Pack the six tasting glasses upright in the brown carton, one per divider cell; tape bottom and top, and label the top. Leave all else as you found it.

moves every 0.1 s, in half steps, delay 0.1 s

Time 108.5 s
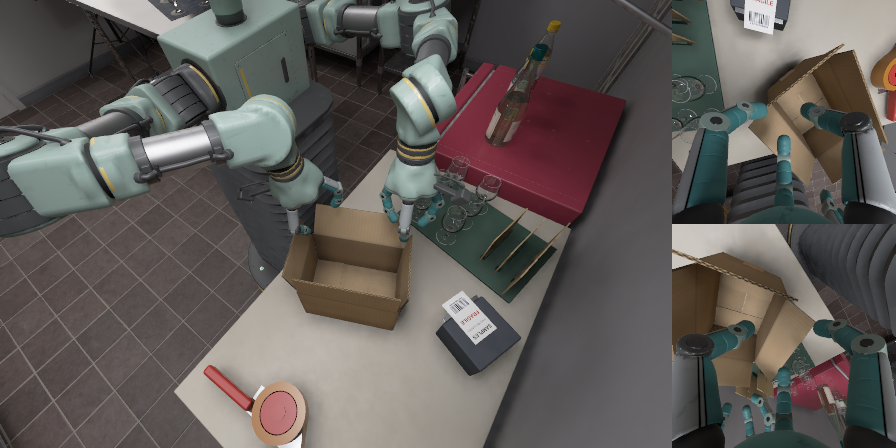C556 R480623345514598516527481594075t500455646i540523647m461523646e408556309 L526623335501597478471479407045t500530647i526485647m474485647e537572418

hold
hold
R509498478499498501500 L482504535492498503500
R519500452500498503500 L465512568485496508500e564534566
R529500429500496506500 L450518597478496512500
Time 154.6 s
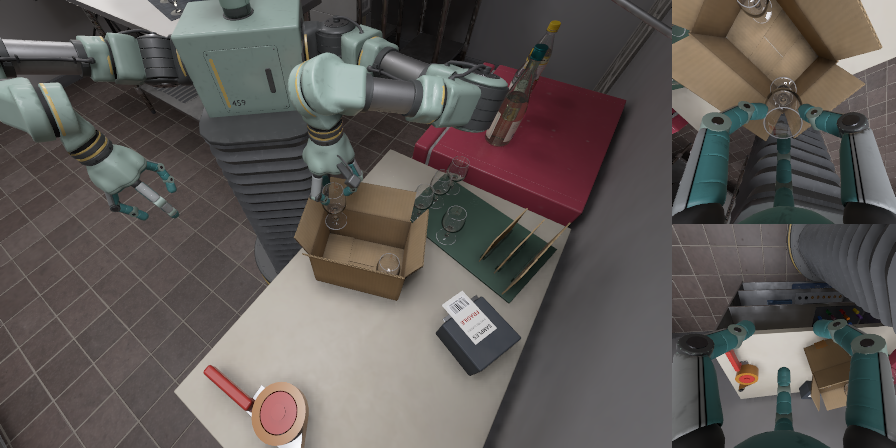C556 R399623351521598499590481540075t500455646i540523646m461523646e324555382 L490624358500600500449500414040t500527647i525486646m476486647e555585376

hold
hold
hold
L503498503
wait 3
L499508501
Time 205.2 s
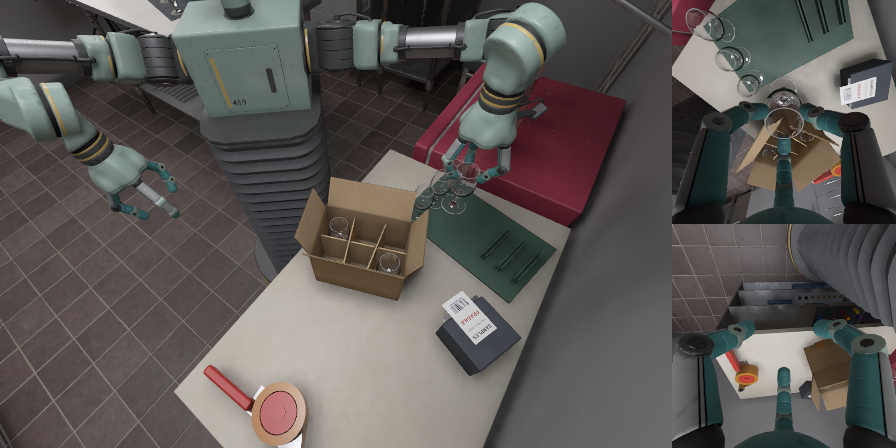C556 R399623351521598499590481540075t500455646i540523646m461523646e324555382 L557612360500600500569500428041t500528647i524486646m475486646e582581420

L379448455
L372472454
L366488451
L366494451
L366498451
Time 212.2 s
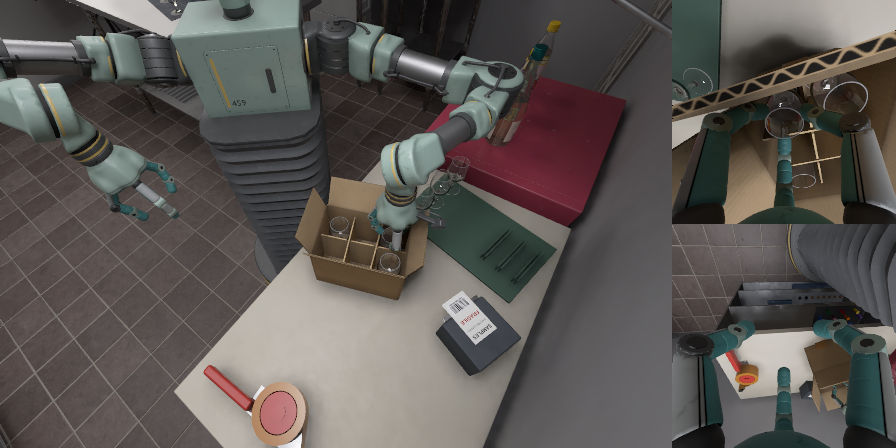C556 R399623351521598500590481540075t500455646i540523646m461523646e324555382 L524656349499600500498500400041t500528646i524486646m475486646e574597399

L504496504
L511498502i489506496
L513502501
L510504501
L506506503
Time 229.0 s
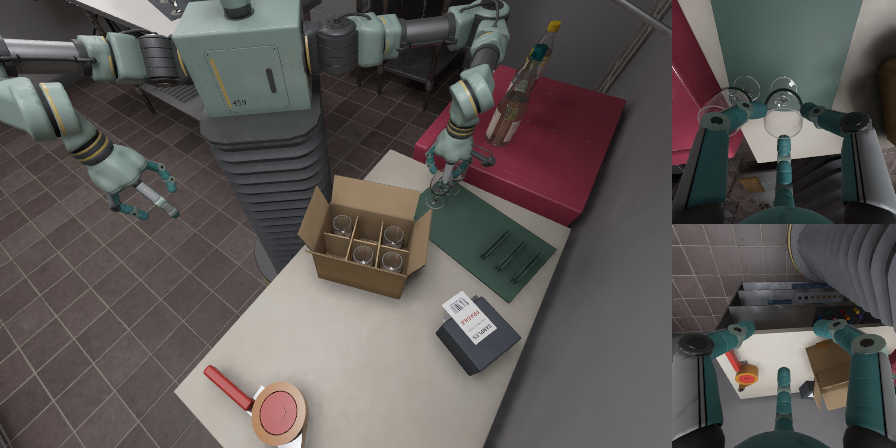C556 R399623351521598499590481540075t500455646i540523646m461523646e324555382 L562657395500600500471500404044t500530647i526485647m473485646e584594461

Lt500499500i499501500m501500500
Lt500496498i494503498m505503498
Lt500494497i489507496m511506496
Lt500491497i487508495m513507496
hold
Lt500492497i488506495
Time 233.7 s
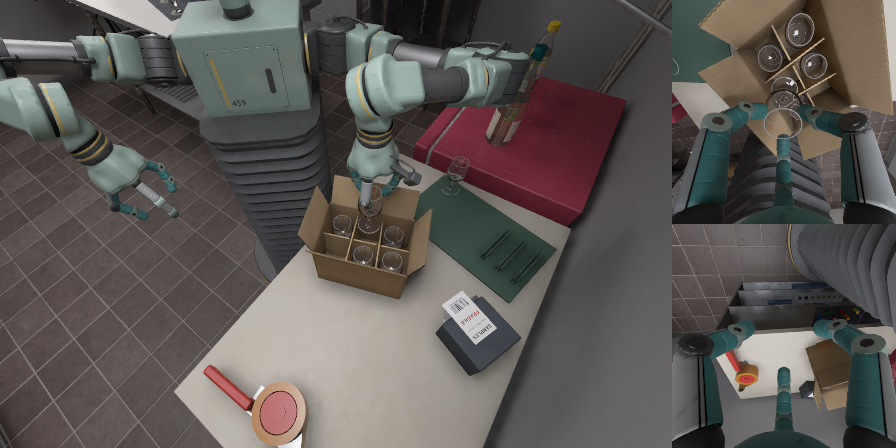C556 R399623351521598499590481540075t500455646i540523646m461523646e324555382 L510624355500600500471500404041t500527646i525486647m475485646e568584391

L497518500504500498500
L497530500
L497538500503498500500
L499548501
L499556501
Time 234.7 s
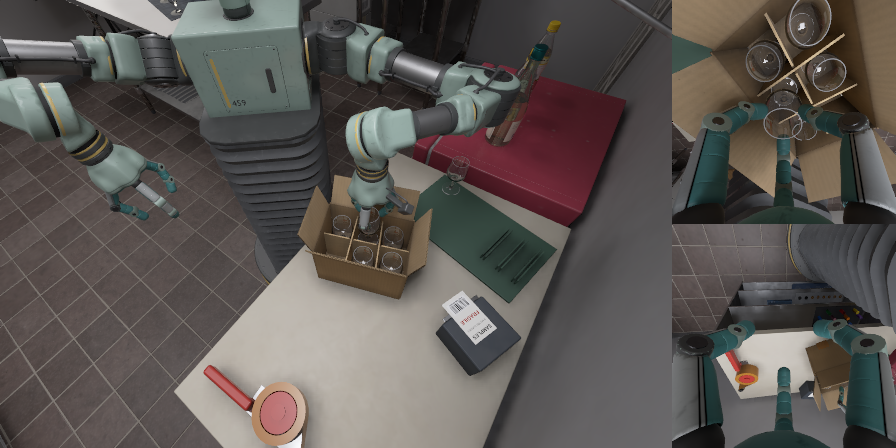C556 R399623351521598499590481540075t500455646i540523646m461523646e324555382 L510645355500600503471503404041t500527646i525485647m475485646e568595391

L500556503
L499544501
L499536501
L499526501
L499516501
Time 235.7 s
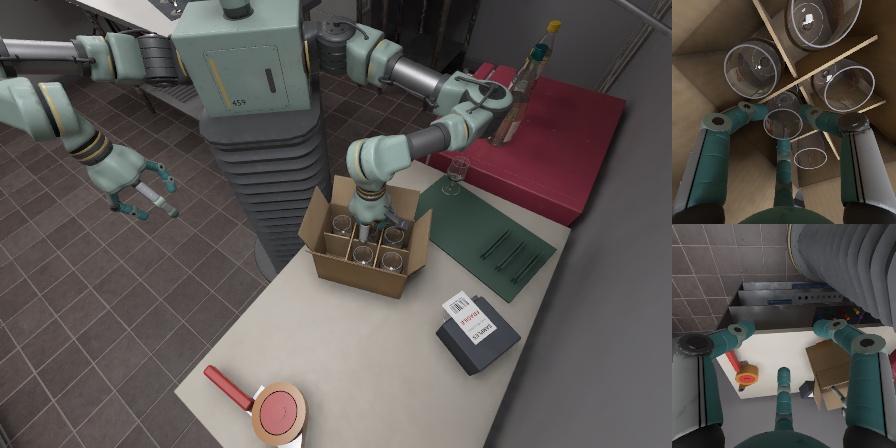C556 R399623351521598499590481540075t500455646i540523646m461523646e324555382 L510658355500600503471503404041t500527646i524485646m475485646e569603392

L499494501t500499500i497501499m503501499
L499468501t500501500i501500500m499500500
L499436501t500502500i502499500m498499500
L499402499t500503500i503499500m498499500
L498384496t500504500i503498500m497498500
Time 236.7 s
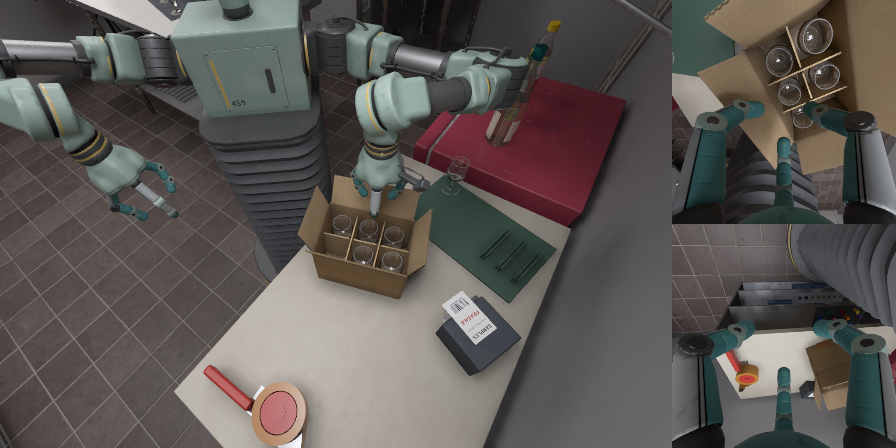C556 R399623351521598499589481540075t500455646i540523646m461523646e324555382 L515630357500600502486502401051t500533647i529483647m471483647e570588394

L614494598499424499500
L617502600499422499500
L618508602500422500500
L621518604501426499500
L623530606501432499500
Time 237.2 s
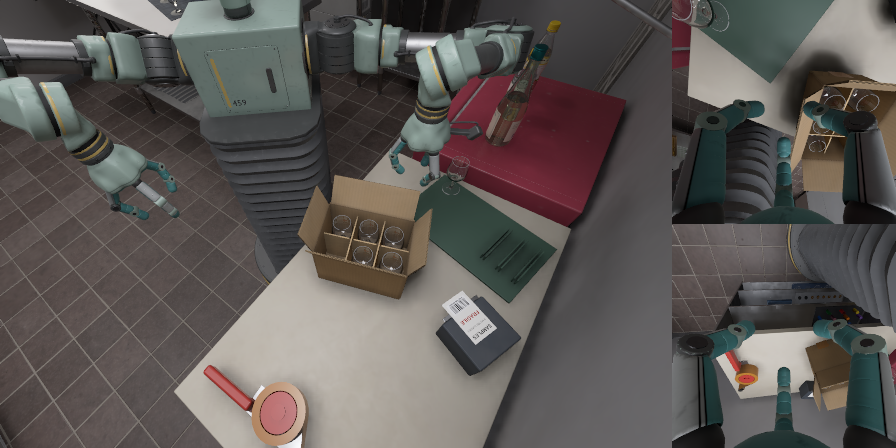C556 R399623351521598499590481540075t500455646i540523646m461523646e324555382 L540629377499600501540501408052t500534647i529483647m471483647e584589424

L624540607500438497500
L624546607499442499500
L623550606499444499500
L617554600499448499500
L590566579500460497500e471506603
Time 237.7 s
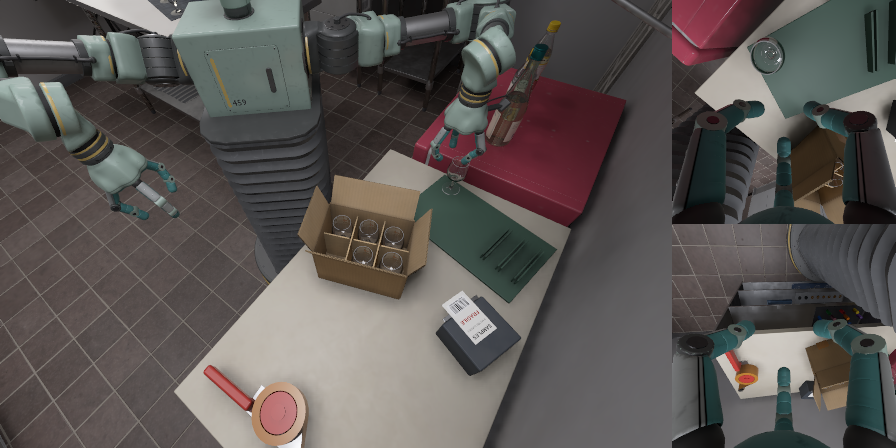C556 R399623351521598499590481540075t500455646i540523646m461523646e324555382 L566639398499600500576501434052t500534647i529483647m471483647e584590463

L559574554500472497500e480514560
L528558526
L509530511
L502508504
hold
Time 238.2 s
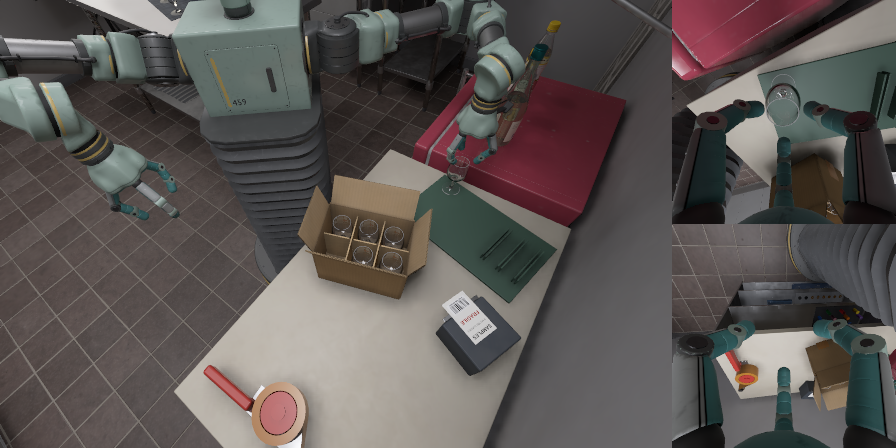C556 R399623351521598499590481540075t500455646i540523646m461523646e324555382 L577650407500600500585500447052t500534647i529483647m471483647e580592477

hold
hold
hold
L497496500
L496496499
hold
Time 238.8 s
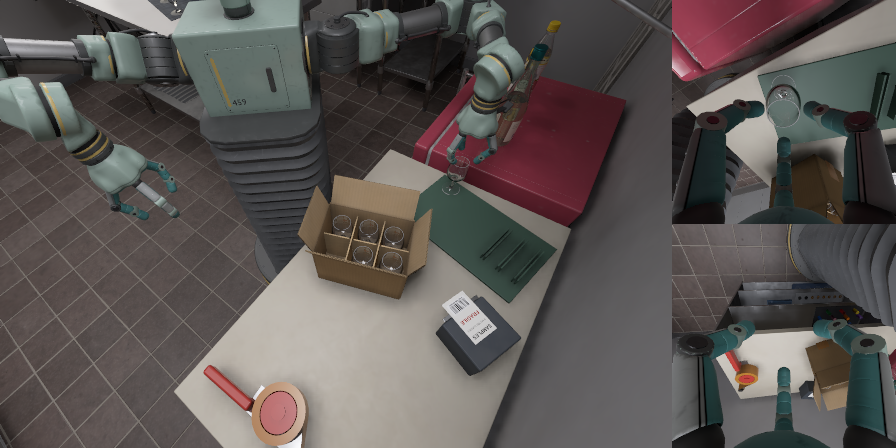C556 R399623351521598499590481540075t500455646i540523646m461523646e324555382 L577650407500600500585500447052t500534647i529483647m471483647e580592478

hold
hold
L496510502
L496522502
L496528502
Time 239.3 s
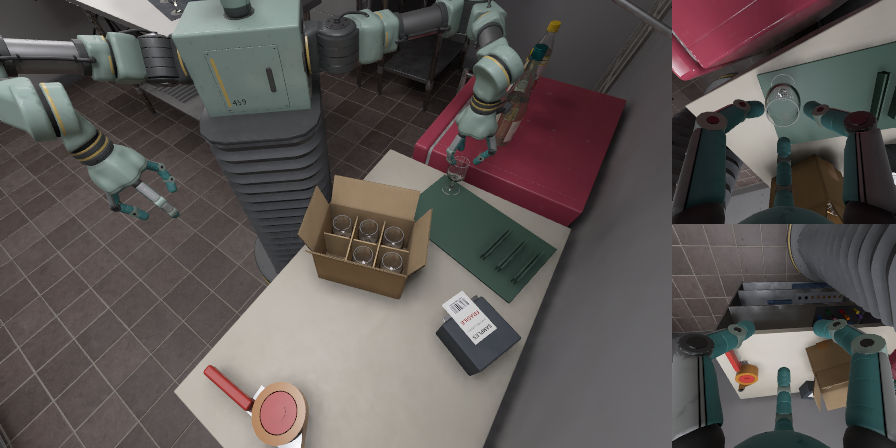C556 R399623351521598499590481540075t500455646i540523646m461523646e324555382 L577651407500600500585500447052t500534647i529483647m471483647e580592477

L496526502
L497520503
L499512501
hold
L499500501
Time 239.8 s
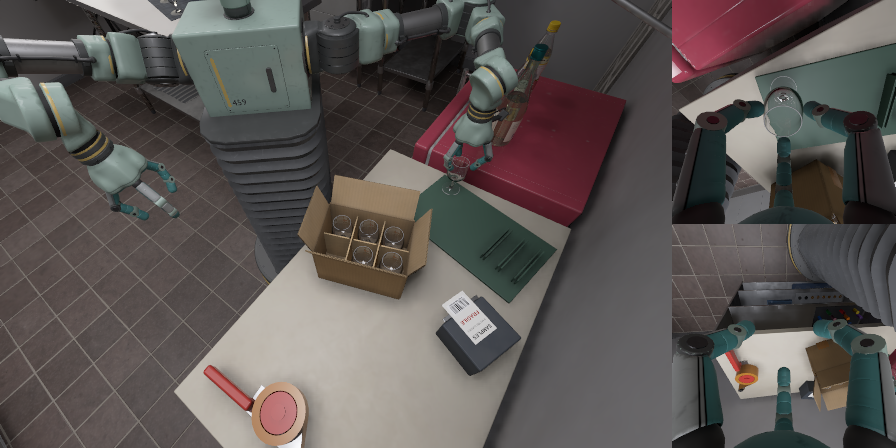C556 R399623351521598499590481540075t500455646i540523646m461523646e324555382 L576656407500600500585500447052t500534647i529483647m471483647e580593477

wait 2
Lt500495500i495503500m504503500
hold
Lt500495500m504503500
Lt500495500i495503500m504502500
Lt500499500i499500500m504502500
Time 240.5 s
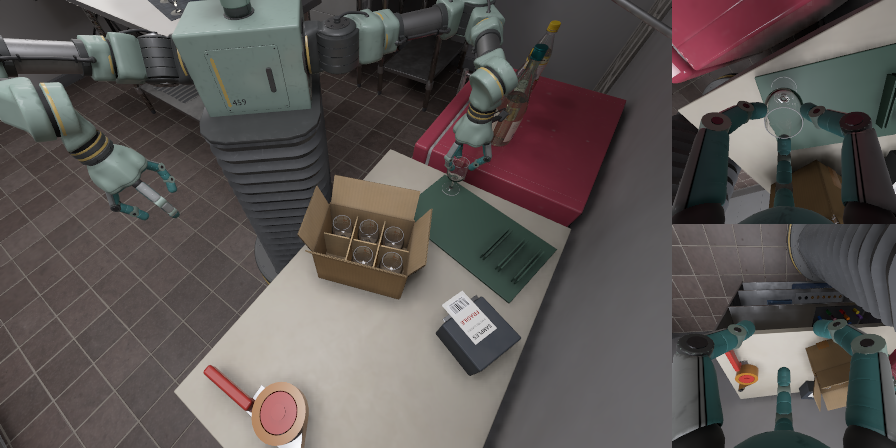C556 R399623351521598499590481540075t500455646i540523646m461523646e324555382 L576657407500600500585500447043t500529647i526485647m474485647e580593477

Lt500498499i497502499m502501499
Lt500495498i493505497m506504497
Lt500491497i489507495m510505496
Lt500491497i488507495m511506496
Lt500491497
hold
L499494501
L499472501
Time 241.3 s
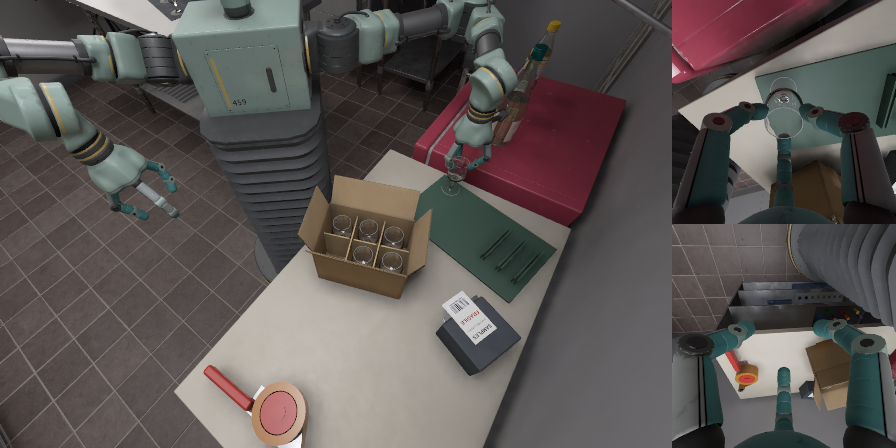C556 R399623351521598499590481540075t500455646i540523646m461523646e324555382 L576657407500600500585500447040t500528646i524486646m476486646e580593477

L499436501
L497404503e501486493
L496388502e502484491
L496382502
L497382503
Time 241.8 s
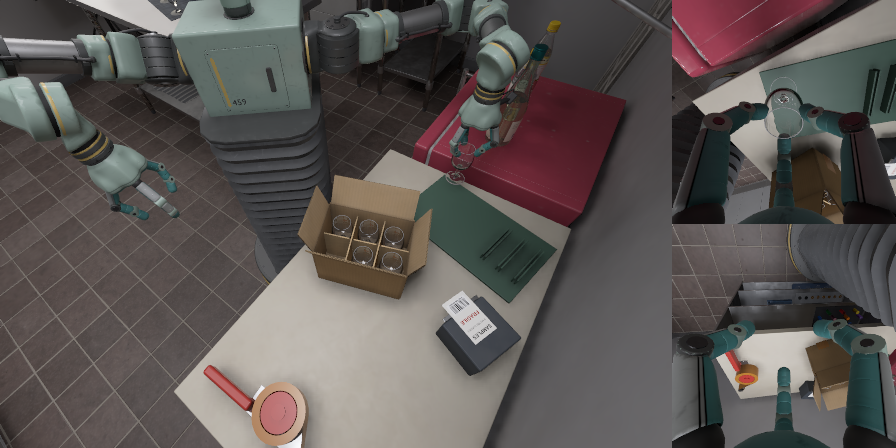C556 R399623351521598499590481540075t500455646i540523646m461523646e324555382 L576642407500600500585500447040t500528646i524486646m476486646e580591477

L485386492
L461398475
L433412452
L406430434
L406448434
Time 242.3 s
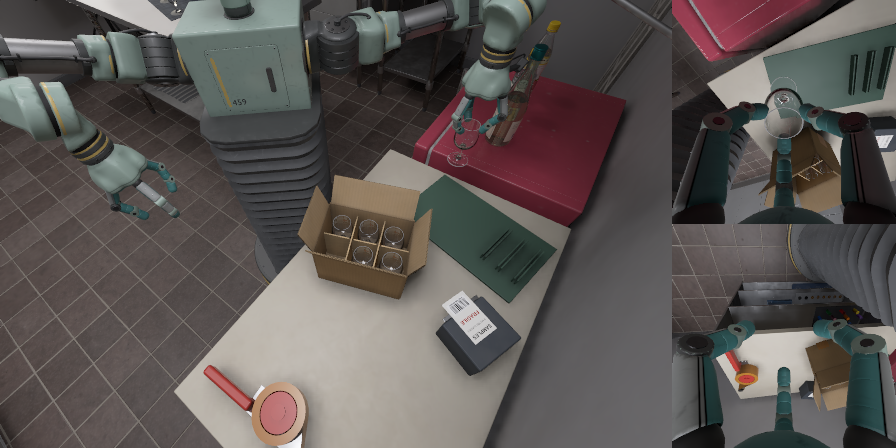C556 R399623351521598499590481540075t500455646i540523646m461523646e324555382 L570620402500600500585500447040t500528646i524486646m476486646e582585469

L427466450
L450476468
L465482482
L471484484
L472486483
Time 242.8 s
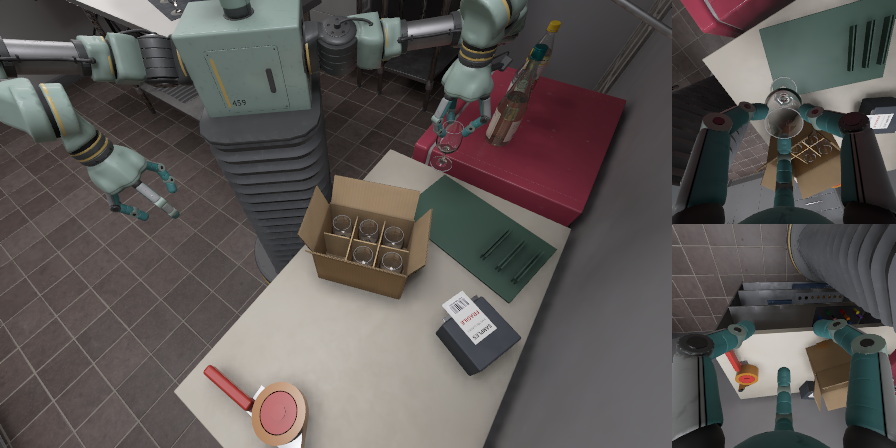C556 R399623351521598499590481540075t500455646i540523646m461523646e324555382 L557614393500600500585500447040t500528646i524486646m476486646e586587449

L471486482
L469486480
L465482476
L440470459
L414458441e480450385
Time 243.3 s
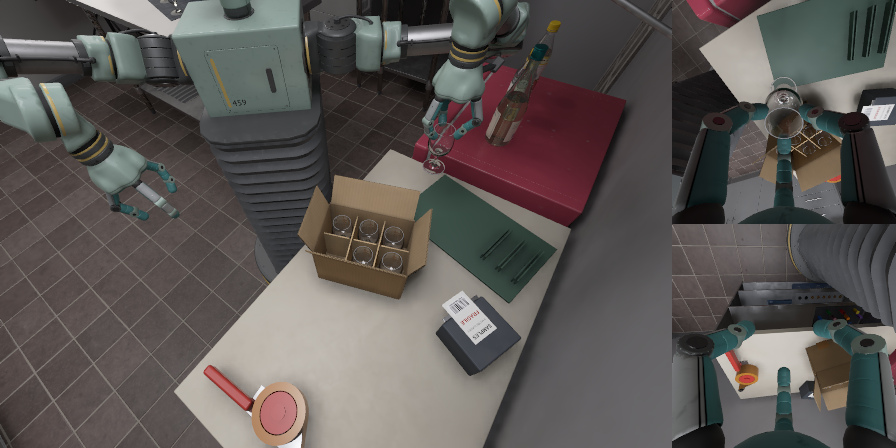C556 R399623351521598499590481540075t500455646i540523646m461523646e324555382 L551612388500600500585500447040t500528646i524486646m476486646e586588439

L393450425e469434367
L384450417e456426363
L382458412e445430367
L382468410e437440370
L384480408e429452373
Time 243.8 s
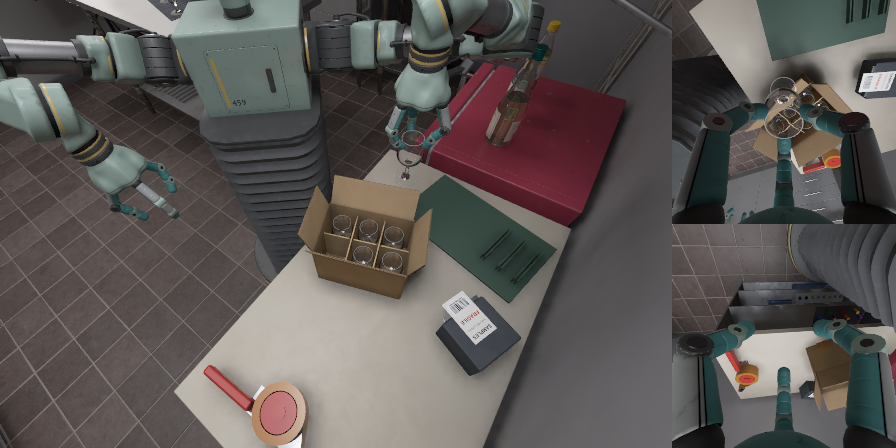C556 R399623351521598499590481540075t500455646i540523646m461523646e324555382 L529603371500600500585500447040t500528646i524486646m476486646e579576414

L385488407
L385496404
L386502405
L392518413
L404536430
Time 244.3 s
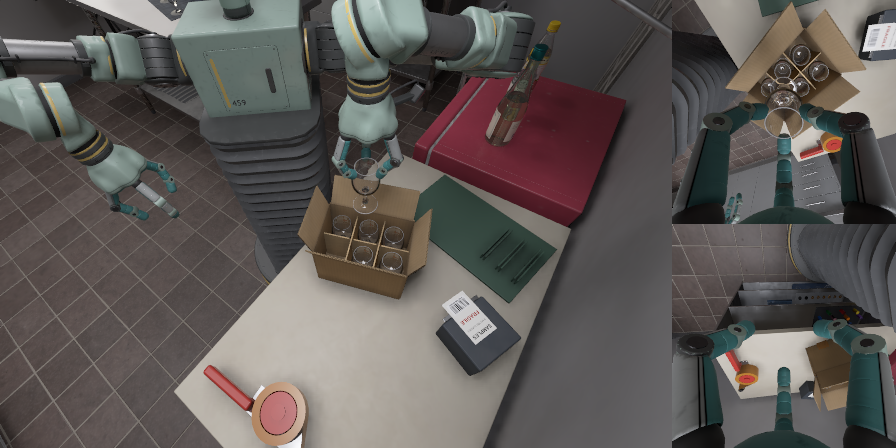C556 R399623351521598499590481540075t500455646i540523646m461523646e324555382 L505602351500600500585500447040t500528646i524486646m476486646e562568388

L426564454
L444586476
L456600489
L462596495
L473566497
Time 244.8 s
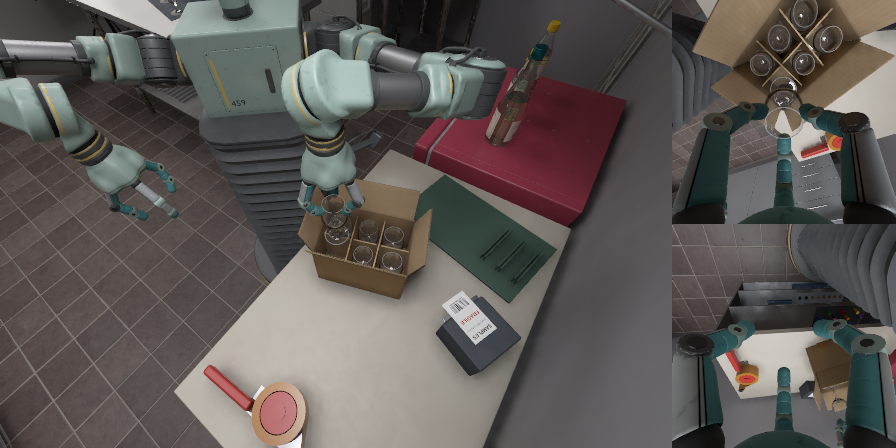C556 R399623351521598499590481540075t500455646i540523646m461523646e324555382 L490618343500600500585500447040t500528646i524486646m476486646e551577374

hold
L496508502
hold
hold
hold
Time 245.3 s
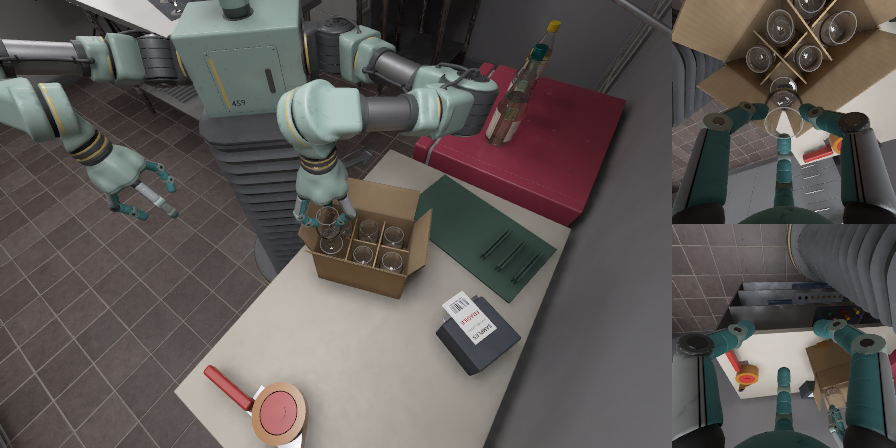C556 R399623351521598499590481540075t500455646i540523646m461523646e324555382 L488624342500600500585500447040t500528646i524486646m476486646e549583372

hold
hold
L503498503
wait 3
L502500504
L502508504
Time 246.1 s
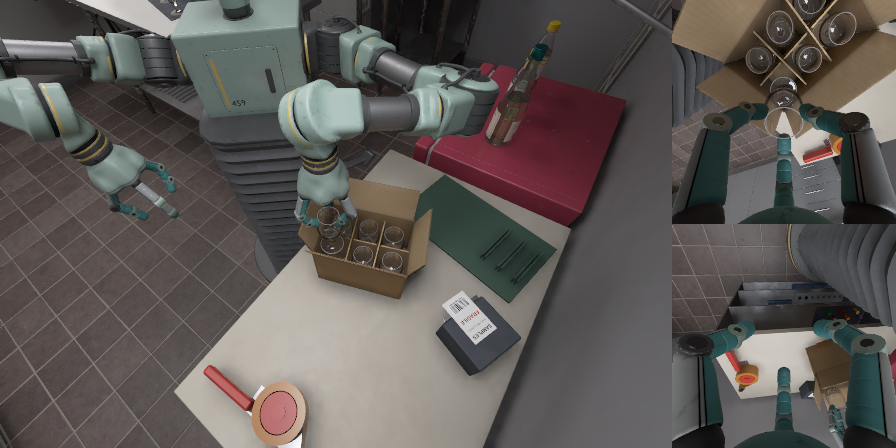C556 R399623351521598499590481540075t500455646i540523646m461523646e324555382 L488624342500600500585500447040t500528646i524486646m476486646e549583372

L502518504499502501500
L502530504
L502538504
L502548504
L500556503
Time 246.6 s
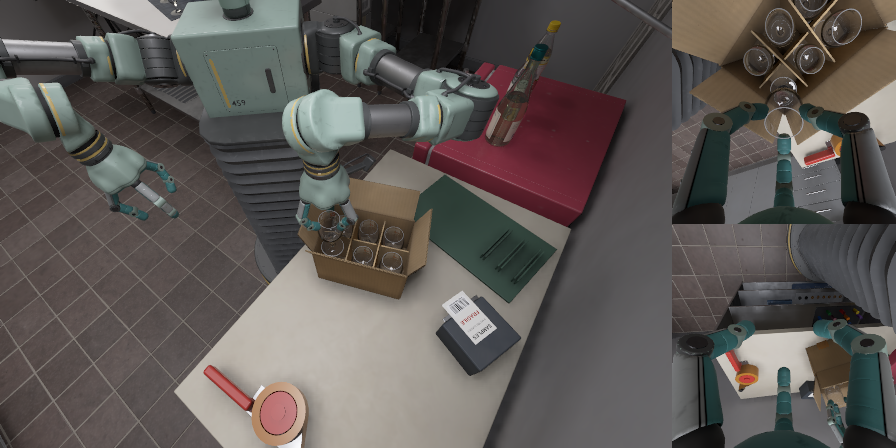C556 R399623351521598499590481540075t500455646i540523646m461523646e324555382 L488629343499600500584500446040t500528646i524486646m476486646e550587372

L500568503
L500576503
L503578503
L506576505
L507566507
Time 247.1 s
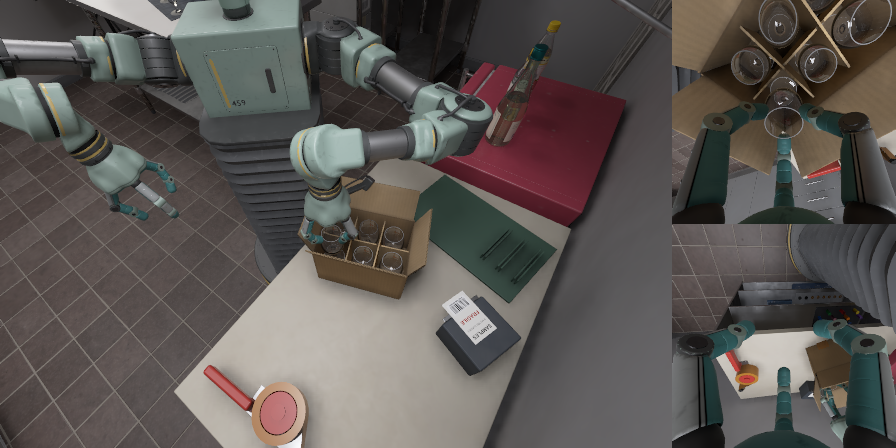C556 R399623351521598499590481540075t500455646i540523646m461523646e324555382 L488644343499600500584500446040t500528646i524486646m476486646e551597373

L507556507
L506540505
L502530504i490507496m510507496
L500520503
L500514503
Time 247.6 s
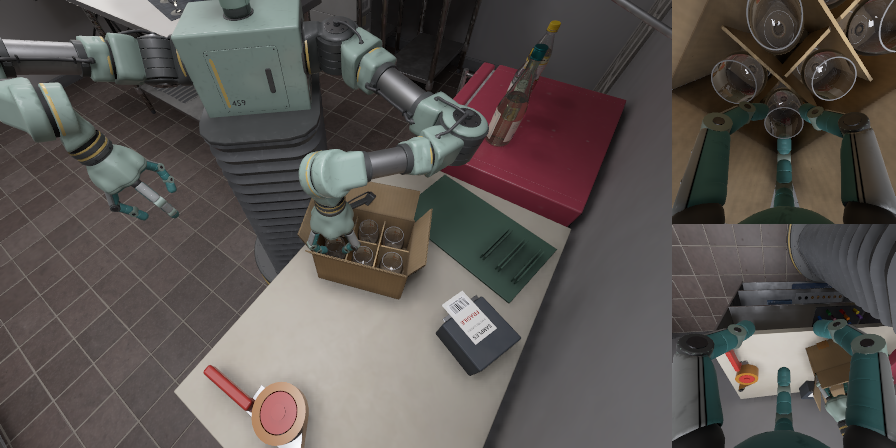C556 R399623351521598499590481540075t500455646i540523646m461523646e324555382 L490655343499600500584500446040t500528646i524486646m476486646e552604375

hold
hold
hold
Lt500493497i492505497m507505497
L501496501t500498499i497502499m502502499
L501472501t500501500i501500500m499500500
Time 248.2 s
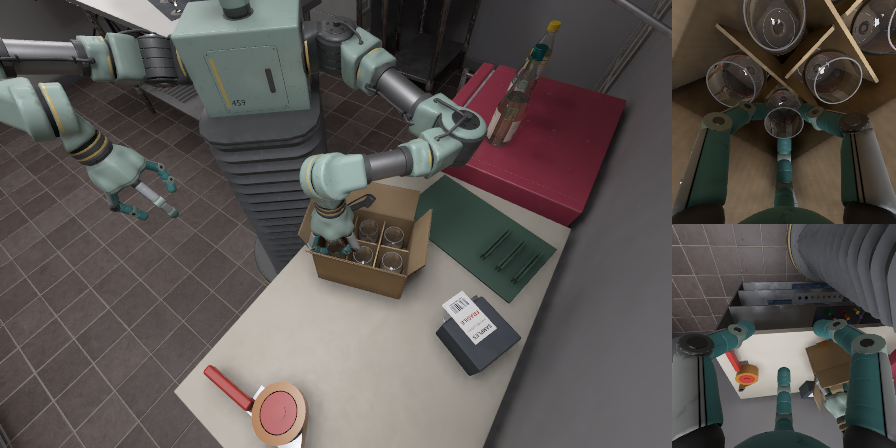C556 R399623351521598499590481540075t500455646i540523646m461523646e324555382 L490657343499600499584500446040t500528646i524486646m476486646e553605375

L501446501500502500500t500502500i502499500m498499500
L501418501501508501500t500503500i503498500m497498500
L503406503502518504500
L507410504503528506500t500502500
L510420504503536508500i501499500m499499500
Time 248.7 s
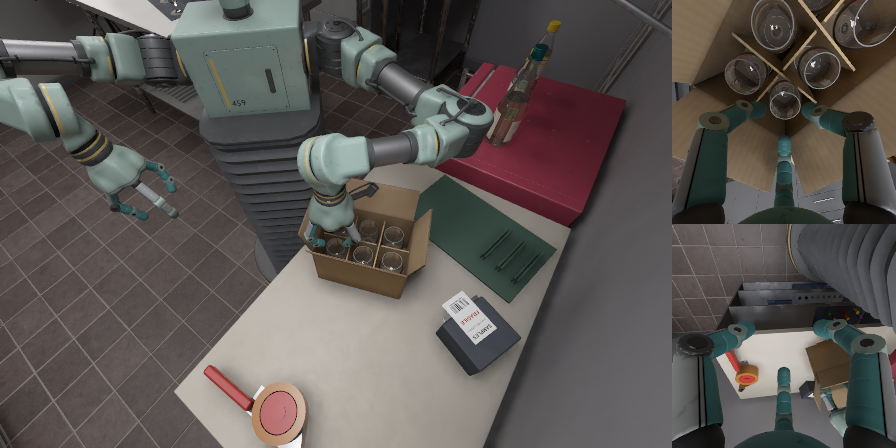C556 R399623351521598499590481540075t500455646i540523646m461523646e324555382 L490644343498600500581502441047t500532646i528484647m472485646e553598374

L510430504503540508500t500501500
L510434501502542510500
L510434501502544510500
L510438501503542508500
L507454504503530506500
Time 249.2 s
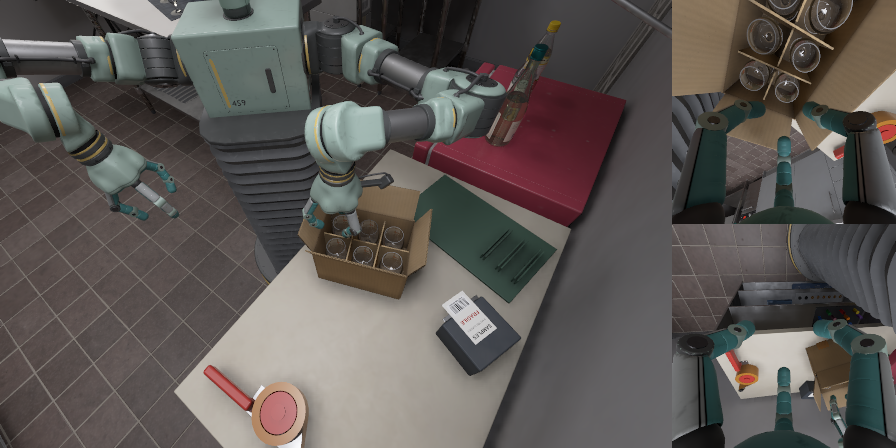C556 R399623351521598499590481540075t500455646i540523646m461523646e324555382 L492630343492600504560508421049t500533646i528484647m472484646e555588376

hold
hold
L501496501
hold
hold
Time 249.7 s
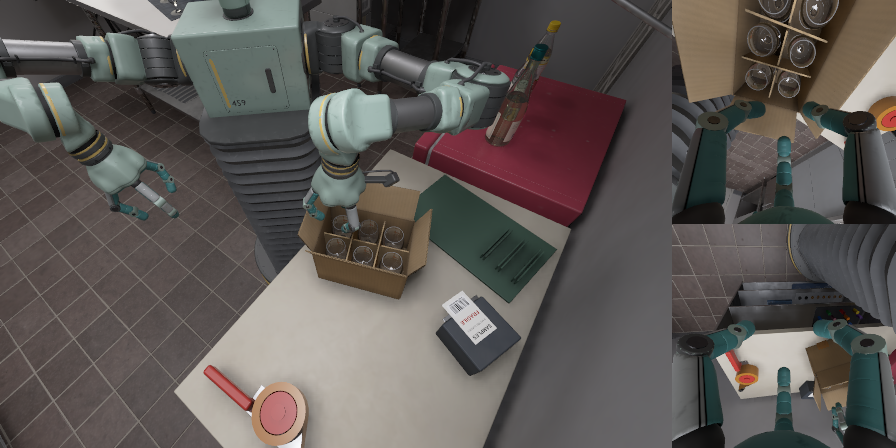C556 R399623351521598499590481540075t500455646i540523646m461523646e324555382 L493626343491599506552510415049t500533646i528484647m472484646e555584377

B500500502
B501499510
B501498521
B502497532
B502497541
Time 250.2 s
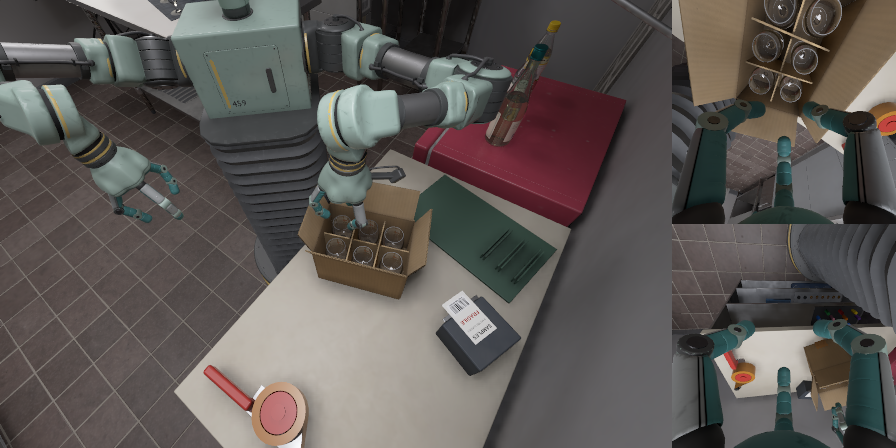C556 R403623349521598500588481544075t500455646i540523646m461523646e326555379 L496626345491599505555510417049t500533646i528484647m472484646e557584380

B503496550
B503496559
B504495567
B504495572
B504494576
